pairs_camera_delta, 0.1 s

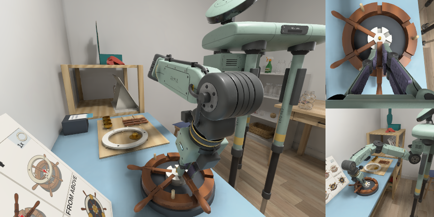R 58 157 387, -15 72 68, 95 -8 30, 11. Base. Camera 1144, 0 -96 -28

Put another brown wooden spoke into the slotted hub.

position x=+0 y=+13 z=+3 rotation rx=-0.4 ry=-0.2 rz=-0.2 grip=-5 | base forward=+0 left=+0 turn_left=+0.0
